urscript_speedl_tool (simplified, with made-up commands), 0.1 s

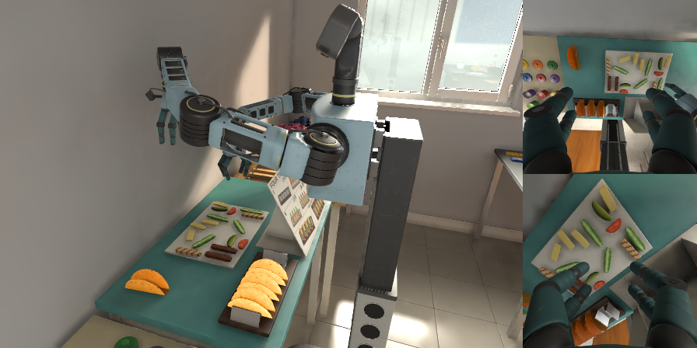R -97 566 1235, 0 100 -1, 87 0 49, 53, tips 19 -35 131, 19 35 131, -19 35 131, -19 -35 131. L -254 340 1029, 0 100 0, 30 0 95, 98, tips 19 56 131, 19 -57 132, -19 -57 132, -19 57 132. Base. Camera 1629, 0 42 91, 100 -1 0

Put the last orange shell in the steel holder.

right: speedl(in_tool([0.000, 0.000, 0.000, 0.00, 0.00, 0.00]), a=5)
right: rq_move(133)
right: set_thumb([0.000, 0.000, 0.000])
right: set_index([0.000, 0.000, 0.000])
right: set_middle([0.000, 0.000, 0.000])
right: set_ring([0.000, 0.000, 0.000])
left: speedl(in_tool([-0.006, -0.085, 0.200, 0.00, 0.00, -0.61]), a=5)
left: rq_move(74)
left: set_thumb([0.000, -0.060, 0.000])
left: set_index([0.000, 0.055, 0.001])
left: set_middle([0.000, 0.055, 0.001])
left: set_ring([0.000, -0.056, 0.001])
set_base([0.000, 0.000, 0.00])
